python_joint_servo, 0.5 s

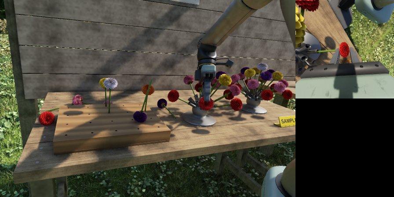R joints 21 23 -18 105 16 81 110, 379 -197 136, -25 40 -88, -33 82 47, 31. Torso joints 422. Base. Camera 205 537 349, 49 -82 -30, -84 -53 8
arm.servo_j([0.374, 0.405, -0.316, 1.835, 0.275, 1.407, 1.927])
arm.gripper.move(0.031)
torso.move(0.422)
base.move(0.000, 0.000, 0.000)

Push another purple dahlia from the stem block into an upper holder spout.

arm.gripper.move(0.051)
